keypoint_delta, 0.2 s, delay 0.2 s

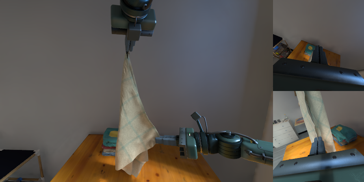R 84 252 384, -91 17 37, 38 0 93, 2. L -25 -80 406, -16 48 86, 98 1 18, 2. Base. Head 0 10. Camera 1265, 0 17 98, 100 0 0

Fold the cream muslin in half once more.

R521469498499520482500520491 L439504490560507493551507505 B500500500
